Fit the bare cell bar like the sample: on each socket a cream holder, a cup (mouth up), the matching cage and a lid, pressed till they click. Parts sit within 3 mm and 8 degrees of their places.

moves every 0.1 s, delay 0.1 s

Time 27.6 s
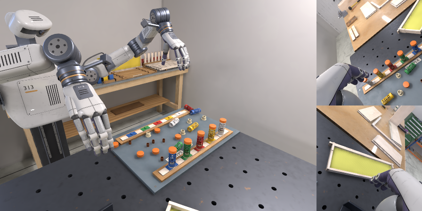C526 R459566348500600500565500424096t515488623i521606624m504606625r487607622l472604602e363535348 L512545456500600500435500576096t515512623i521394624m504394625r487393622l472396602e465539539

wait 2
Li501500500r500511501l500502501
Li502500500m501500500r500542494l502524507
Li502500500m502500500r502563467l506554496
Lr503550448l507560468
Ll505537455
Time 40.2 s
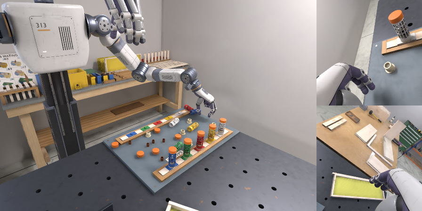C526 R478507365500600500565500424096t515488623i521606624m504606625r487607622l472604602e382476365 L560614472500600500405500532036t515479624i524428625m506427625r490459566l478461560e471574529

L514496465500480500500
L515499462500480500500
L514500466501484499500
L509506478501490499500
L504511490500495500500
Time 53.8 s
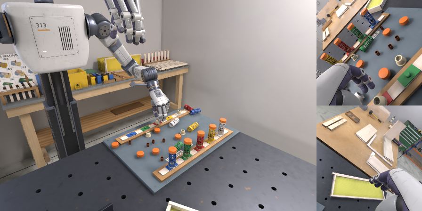C526 R477507365500600500565500424096t515488623i521606624m504606625r487607622l472604602e381476365 L499611455506600500451503587039t515479624i524427625m506423625r490459562l478459555e451572553

L551495466500508503500r500500502
L553499464501509504500r500500502l501501502
L547503468500507503500l500500502
L537507475500505502500
L521514485500503500500
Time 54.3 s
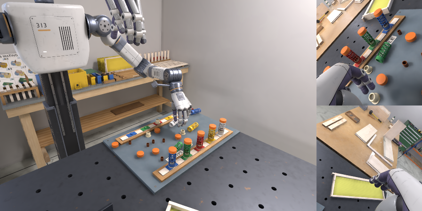C526 R478507365500600500565500424096t515488623i521606624m504606625r487607622l472604602e382476365 L523610440500600500462500593036t515479624i524428625m506427625r490460566l479461559e474569535

L508517493500502500500
L501514499
hold
hold
hold
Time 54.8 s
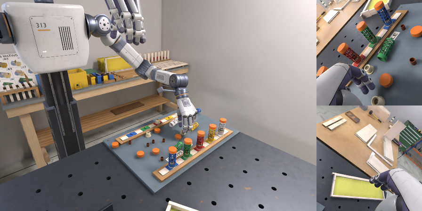C526 R478507365500600500565500424096t515488623i521606624m504606625r487607622l472604602e382476365 L527615437500600500465500594036t515479624i524428625m506427625r490460566l478461560e476570529

L499506500499500499500t500496500i500504500m500504500
L500512499
L500513500t500496500i500504500m500504500
L500508499t500497500i500504500m500504500
L499505500t500497500i500504500m500504500
Lt500497500i500504500m500504500
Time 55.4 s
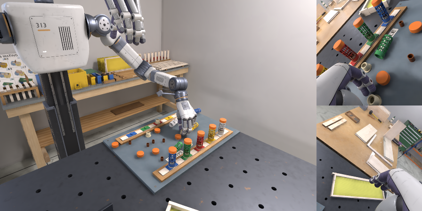C526 R478507365500600500565500424096t515488623i521606624m504606625r487607622l472604602e381476365 L527619437501600500465501594027t515475624i524433625m506432625r490460566l478461560e475571528

Lt500497500i500504500m500504500
Lt500496500i500504500m500504500
Li500504500m500504500
L500498500t499496500i500504500m500504500
L500488502500502500500t499501500i500504500m500499500
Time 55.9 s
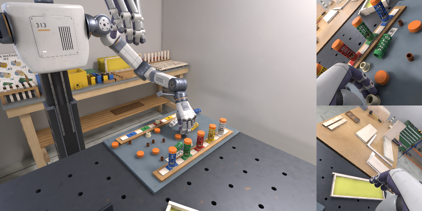C526 R478507365500600500565500424096t515488623i521606624m504606625r487607622l472604602e381476365 L527620437501600500465501594016t516470624i524439625m506438625r490460566l478461560e475571528

L498477506500505500500i499505500m500499500
L491473522500512500500t501494499i499502500m500503499e504485524
L483477539500519500500t502483495i499504498m500508497r500500498l501499498
L477486552500524500500t502480494i499506497m499509496r500500497
L475495555500526500500t502480493i498508496m499510496r500500497l501500497
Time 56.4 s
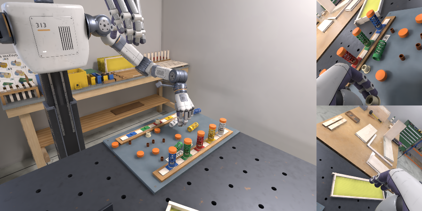C526 R478507364500600500565500424096t515488623i521606624m504606625r487607622l472604602e381476365 L523610445501600499480501598013t515469624i524442626m507440625r490460565l479461559e476565538

L477501551500523501500t502479492i498510496m499511495r500500497l501500498
L482503541500518501500t502477491i498511495m500513494r500500497l500500498
L488508527501511501500t502475490i498512495m500514494r500500497l500500498
L493513515501506501500r500500497l500500498
L498510506i497511496l500499498
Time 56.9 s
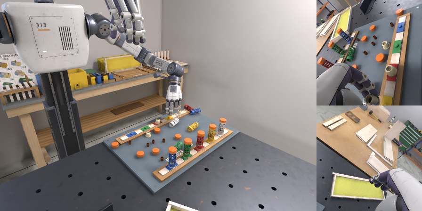C526 R478507365500600500565500424096t515488623i521606624m504606625r487607622l472604602e381476365 L512610467501600499515501599010t515467624i525443624m507440625r490460561l479460555e471554556

Lr500499497l500499498
L500501500
Lm499514493l500499498
hold
L499500501497500498500r500499499
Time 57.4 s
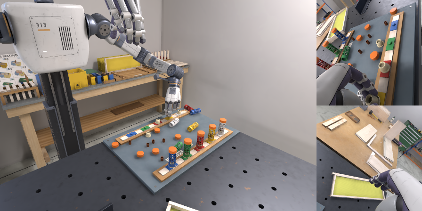C526 R478507365500600500565500424096t515488623i521606624m504606625r487607622l472604602e381476365 L512612469500600500516500599010t515467624i524443625m507440625r490459557l478459552e471555557

L498500503491500496500
L498501504490500495500
Lr499498499
L500503501
L501507500
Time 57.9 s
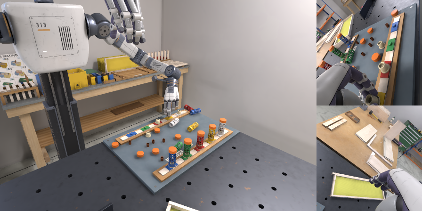C526 R477507365500600500565500424096t515488623i521606624m504606625r487607622l472604602e382476365 L511613470505599489517510598010t515467624i524443625m507440625r490457556l478459551e465557559

L501511500
L500513500
L499514502
L500517503
L500518503
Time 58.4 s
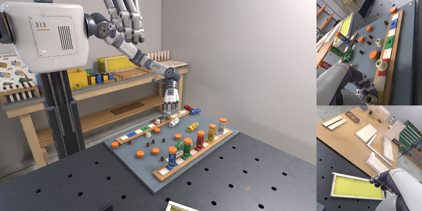C526 R477507365500600500565500424096t515488623i521606624m504606625r487607622l472604602e382476365 L511616470506599489517510598010t515467624i524443625m507439624r490457556l478459551e464558559

L500519503
L500520503
hold
L500517502
L500511501
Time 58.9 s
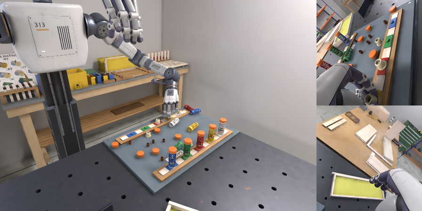C526 R476507365500600500565500424096t515488623i521606624m504606625r487607622l472604602e381476365 L511616470507599489517510598010t515466623i524443625m507439625r490457556l478459551e464559558

L500507500
L500503499
L500502499
hold
L500502500
hold
